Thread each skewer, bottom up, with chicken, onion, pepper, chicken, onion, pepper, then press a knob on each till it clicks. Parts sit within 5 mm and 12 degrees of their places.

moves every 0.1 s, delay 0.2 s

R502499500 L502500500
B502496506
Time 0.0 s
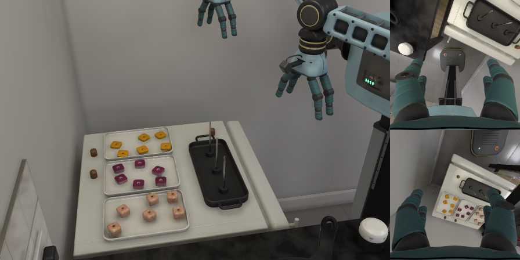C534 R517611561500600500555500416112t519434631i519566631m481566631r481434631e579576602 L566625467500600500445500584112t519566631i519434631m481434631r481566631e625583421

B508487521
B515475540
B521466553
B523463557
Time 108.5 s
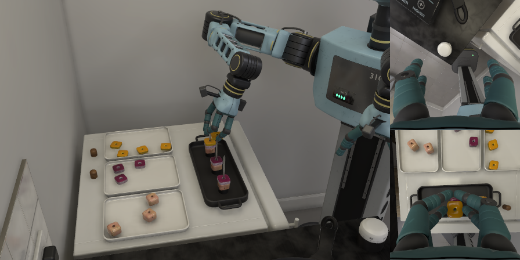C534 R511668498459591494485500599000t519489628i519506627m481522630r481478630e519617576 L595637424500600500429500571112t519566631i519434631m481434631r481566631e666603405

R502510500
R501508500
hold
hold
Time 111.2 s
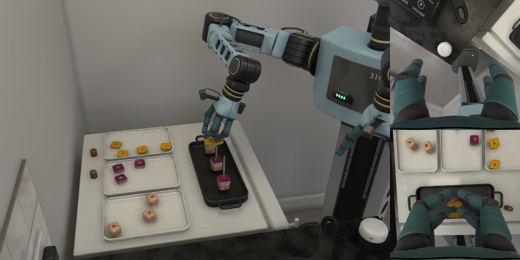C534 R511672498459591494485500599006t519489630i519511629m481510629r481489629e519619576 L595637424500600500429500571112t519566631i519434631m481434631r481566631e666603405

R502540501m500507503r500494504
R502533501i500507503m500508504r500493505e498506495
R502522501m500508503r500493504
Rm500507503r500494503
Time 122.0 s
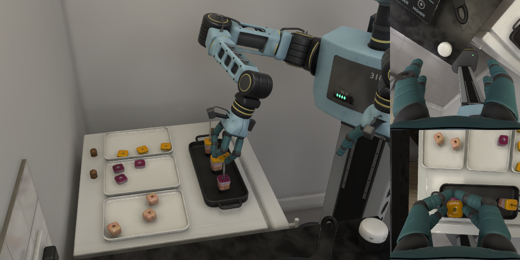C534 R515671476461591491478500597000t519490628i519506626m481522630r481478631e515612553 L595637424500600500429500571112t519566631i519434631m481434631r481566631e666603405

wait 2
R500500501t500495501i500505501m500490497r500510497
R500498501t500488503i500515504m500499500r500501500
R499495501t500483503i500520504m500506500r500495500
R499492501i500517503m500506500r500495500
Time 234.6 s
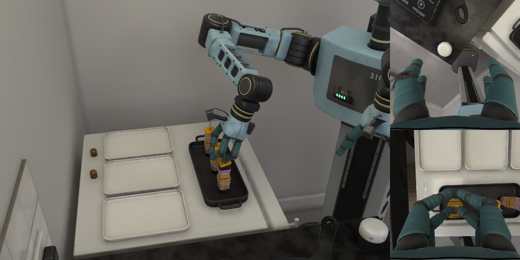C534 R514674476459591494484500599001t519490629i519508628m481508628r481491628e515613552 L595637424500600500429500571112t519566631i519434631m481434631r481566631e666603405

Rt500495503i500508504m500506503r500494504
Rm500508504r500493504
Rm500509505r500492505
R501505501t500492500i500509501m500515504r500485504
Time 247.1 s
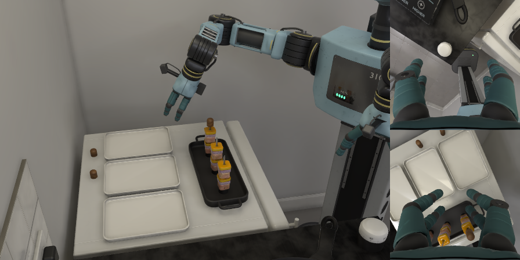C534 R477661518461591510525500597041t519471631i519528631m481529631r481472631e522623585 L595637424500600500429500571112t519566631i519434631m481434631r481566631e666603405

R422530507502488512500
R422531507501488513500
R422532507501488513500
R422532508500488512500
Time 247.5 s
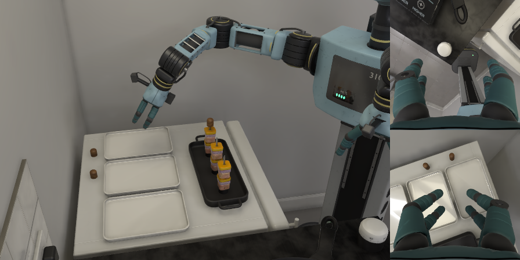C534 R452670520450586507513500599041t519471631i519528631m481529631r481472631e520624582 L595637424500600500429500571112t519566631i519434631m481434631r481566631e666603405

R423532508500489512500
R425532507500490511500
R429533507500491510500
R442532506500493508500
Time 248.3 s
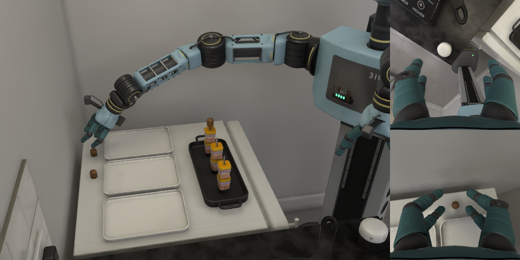C534 R412690525436577497495500600041t519471631i519528631m481529631r481472631e514632561 L594637424500600500429500571112t519566631i519434631m481434631r481566631e666603405

hold
hold
hold
hold
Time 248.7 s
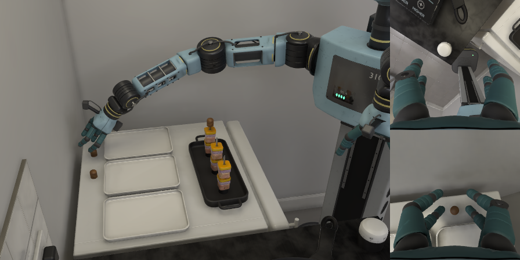C534 R410693525435576496495500600041t519471631i519528631m481529631r481472631e514634559 L595637424500600500429500571112t519566631i519434631m481434631r481566631e666603405

hold
R502499500
R503499500
hold
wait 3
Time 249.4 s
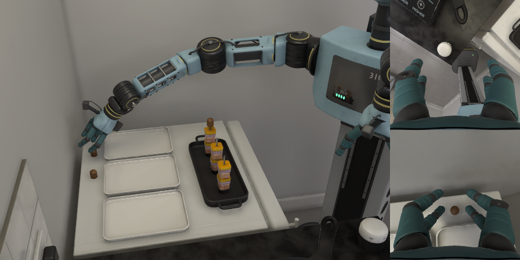C534 R411693525434575496495501600041t519471631i519528631m481529631r481472631e514634559 L595637424500600500429500571112t519566631i519434631m481434631r481566631e666603405

R503507500501500500500t500511500i500489500m500487499r500512500
R503514500t500512500
R503518500t500511500i500489500m500489500r500511500
R503516500t500503499i500495499m500494499r500505499
R502511500t500502500i500497500m500498500r500503500
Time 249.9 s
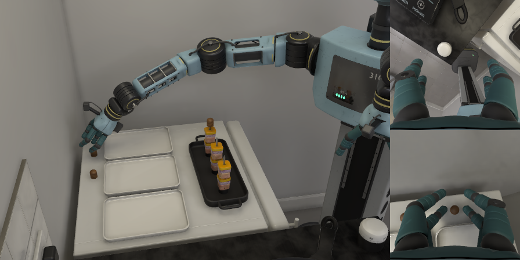C534 R411696525435576497495500600023t519481631i519520631m481519631r481481631e514635558 L595637424500600500429500571112t519566631i519434631m481434631r481566631e666603405

R502507500t500502499i500497499m500496499r500504499
Rt500506499i500492498m500491497r500509497
Rt500506498i500491497m500489496r500511496
hold
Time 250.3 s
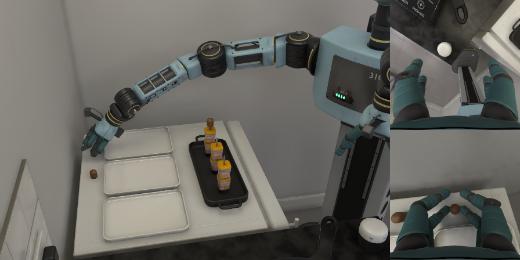C534 R411700525435576497495500600014t519485630i519515630m481517631r481483631e514637557 L595637424500600500429500571112t519566631i519434631m481434631r481566631e666603405

Rt500496501i500504502m500499500r500501500
Rt500495502i500507503
Rm500498500r500502500
R502498500i500503501m500497500r500503500
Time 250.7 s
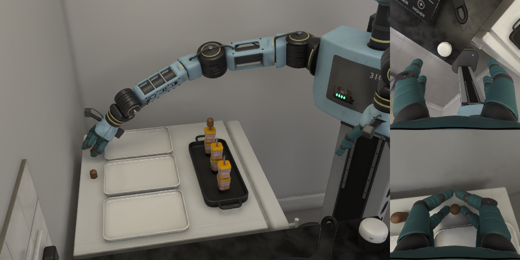C534 R411700525435576497495500600007t519487630i519511629m481517631r481483631e514637557 L595637424500600500429500571112t519566631i519434631m481434631r481566631e666603405

R505489500r500504500
R510478498500501500500m500496499
R526467495500503500500r500505499
R544463490500504500500m500495499
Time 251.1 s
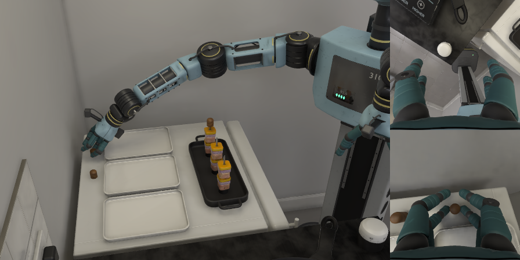C534 R411699524435576497494500600014t519485631i519515631m481518632r481483632e514635559 L595637424500600500429500571112t519566631i519434631m481434631r481566631e666603405

R562464486500506500500e508476547
R573467484500507500500r500505498e510482542
R578470482500508500500m500494498r500506498e511487533
R580472482500509500500e509490524
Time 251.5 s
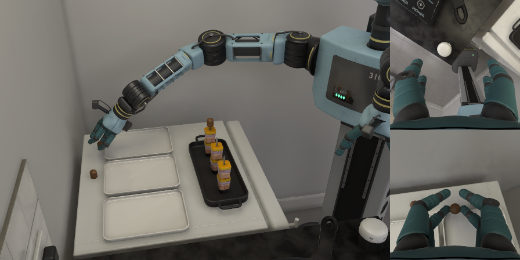C534 R424688521435576500499500600014t519485631i519515631m481517632r481483632e517628573 L595637424500600500429500571112t519566631i519434631m481434631r481566631e666603405

R580473481500510500500m500493498r500506498
R580473482500510500500
R580474482500511500500r500507497
R580474482500511499500m500492497
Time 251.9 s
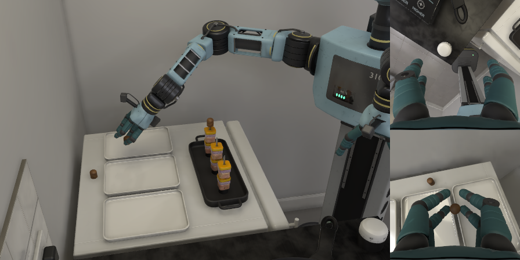C534 R448680515434575505508500600014t519485631i519515631m481517632r481483632e519626580 L595637424500600500429500571112t519566631i519434631m481434631r481566631e666603405

R580474482500511499500
R580474482501510499500
R580474482501510499500m500492497r500508497
R580474482501510499500m500492497e490486463
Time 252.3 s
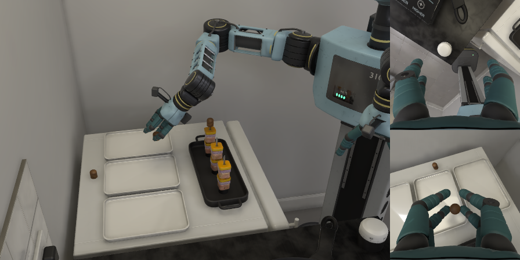C534 R473672509435575512519501598014t519485631i519515631m481517632r481483631e518624577 L595637424500600500429500571112t519566631i519434631m481434631r481566631e666603405

R579475482501509499500r500509497e491480457
R575477483501508500500m500491497e494472453
R565482486501506500500e498470455
R551489490501505500500r500510497e501472462
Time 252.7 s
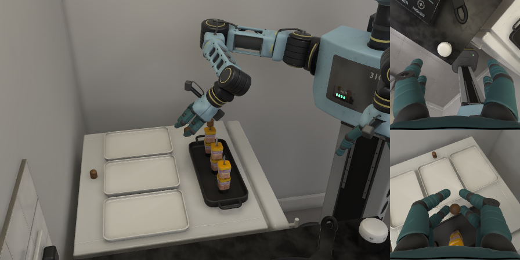C534 R497664503437575518528501596014t519485631i519515631m481517631r481483631e515619566 L595637424500600500429500571112t519566631i519434631m481434631r481566631e666603405

R533498494e502480474
R518504497m500490496e502487484
Rr500510497
Rr500511497
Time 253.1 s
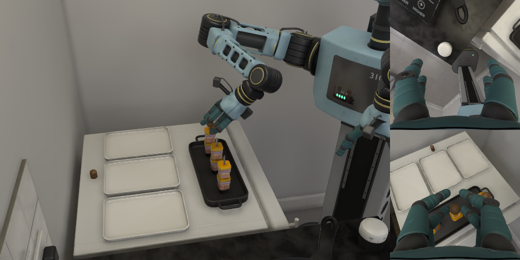C534 R512661499437575522533500594014t519485631i519515631m481517631r481483631e516612556 L595637424500600500429500571112t519566631i519434631m481434631r481566631e666603405

R501501501
hold
R501500501m500489496
Rr500512496
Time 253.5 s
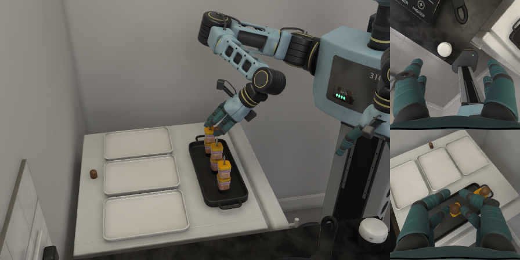C534 R513663499438575522533500594014t519485631i519515631m481516631r481483632e516611556 L595637424500600500429500571112t519566631i519434631m481434631r481566631e666603405

hold
hold
R500500501m500488496
Rr500513495
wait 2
Rm500487496
R501501501r500513495
R501503501e500498499
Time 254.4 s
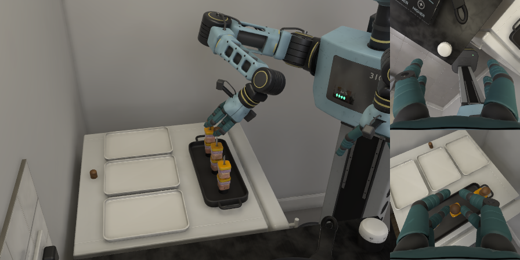C534 R513663499438575522533500594014t519485631i519515631m481517631r481484631e516611556 L595637424500600500429500571112t519566631i519434631m481434631r481566631e666603405

R501506502e501496499
R501509502m500486495r500514495e501495498
R501512501e501496497
R501514501e501497495
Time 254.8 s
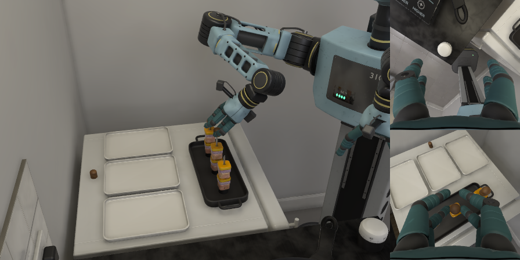C534 R513664499438575522533500594014t519485631i519515631m481517632r481484631e516610556 L595637424500600500429500571112t519566631i519434631m481434631r481566631e666603405

R501513501e501498495
Rm500485495r500514494
R501504501
Rr500515494
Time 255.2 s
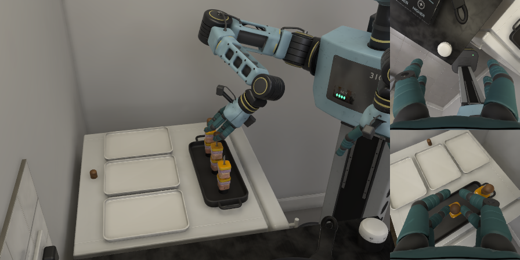C534 R513668499438575522533500594014t519485631i519515631m481516632r481484631e516609555 L595637424500600500429500571112t519566631i519434631m481434631r481566631e666603405

Rm500485494
hold
hold
R500499501t500490500i500510500m500495495r500505495
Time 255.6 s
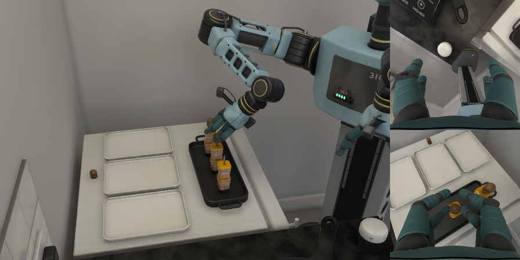C534 R513669499438575522533500594014t519485631i519515631m481516632r481484631e516609555 L595637424500600500429500571112t519566631i519434631m481434631r481566631e666603405

R500498501m500497496r500504496e502494499
R500497501m500498496r500502496
Rm500499498r500501498
Rm500501499r500500499
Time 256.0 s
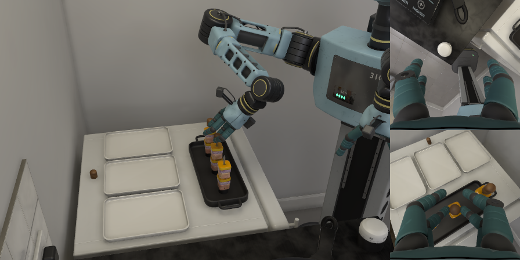C534 R512669500438575522533500594032t519475631i519524631m481517629r481483629e516608555 L595637424500600500429500571112t519566631i519434631m481434631r481566631e666603405

Rm500502500r500499500
Rm500503501r500498501
Rm500504501r500497501
R501499500m500505502r500495502
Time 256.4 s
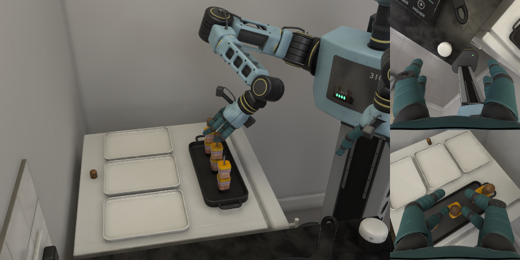C534 R513668499438575522533500594034t519475631i519525631m481519629r481481629e517608555 L595637424500600500429500571112t519566631i519434631m481434631r481566631e666603405

R501494500m500505502r500495502
R501489500e502492501
R501484500e505485501
R500482498e505484500
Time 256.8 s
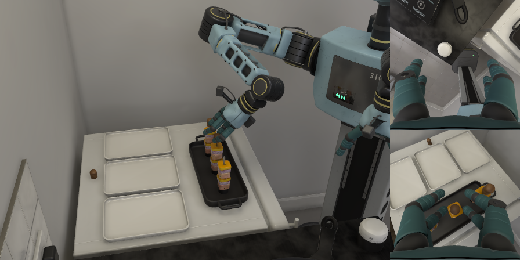C534 R513667499438575522533500594034t519475631i519525631m481524631r481476631e517607555 L595637424500600500429500571112t519566631i519434631m481434631r481566631e666603405

R497486492r500499500e504487495
R494491485
R494498484
R495502486
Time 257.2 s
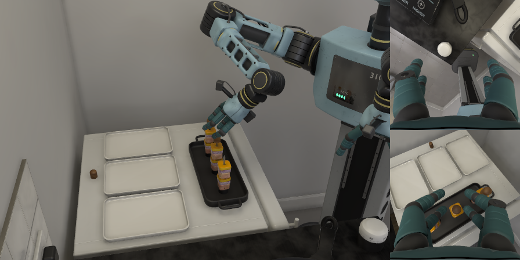C534 R512663497438575522533500594034t519475631i519525631m481525631r481475631e518603554 L595637424500600500429500571112t519566631i519434631m481434631r481566631e666603405

R497505492
R499507497
R499508500
R500509501
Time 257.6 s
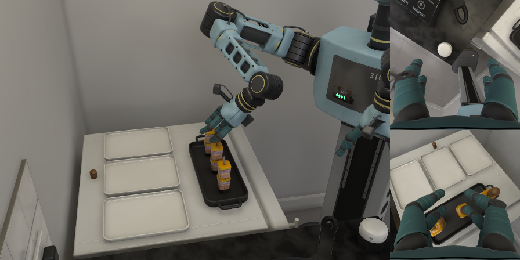C534 R510664494438575522534500594034t519475631i519525631m481525631r481475631e518603551 L595637424500600500429500571112t519566631i519434631m481434631r481566631e666603405

R500510501
R499511500
Rm500498501
hold
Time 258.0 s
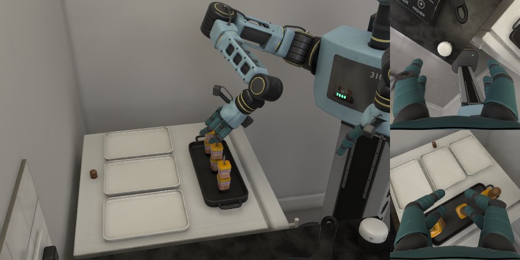C534 R510665494438575523533499594034t519475631i519525631m481526630r481475631e518603550 L595637424500600500429500571112t519566631i519434631m481434631r481566631e666603405

hold
R500502500t500497500i500504500m500501501r500496500
R499494500m500501502
R493485501i500503500
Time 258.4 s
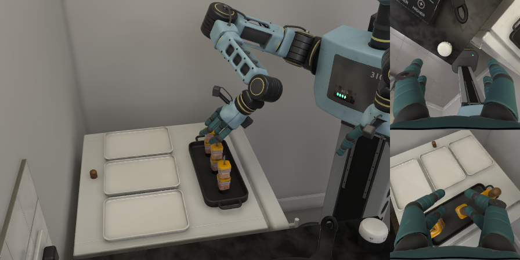C534 R510665494438575523533498594036t519474631i519526631m481527630r481474631e518603550 L595637424500600500429500571112t519566631i519434631m481434631r481566631e666603405

R485478501498499501500m500501501
R466478503499497502500
R446485503499495502500
R429497503500493503500m500500499
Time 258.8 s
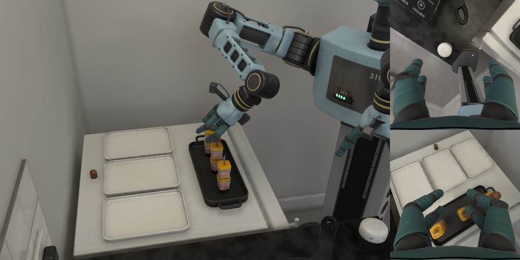C534 R506660493438575522532499595040t519472631i519528631m481528632r481471631e518603554 L595637423500600500429500571112t519566631i519434631m481434631r481566631e666603405

R420508503500492503500e497512520
R418518503501490504500
R419524503501489504500
R421528504501488505500e494526508
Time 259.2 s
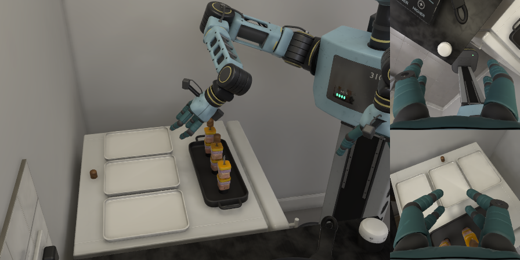C534 R483661494435574517525500597041t519472631i519528631m481528631r481471631e517606560 L595637424500600500429500571112t519566631i519434631m481434631r481566631e666602405

R421530504500488505500e494526504
R421532505500488505500e494525498
R421533504500488505500e495520491
R422533504500488505500
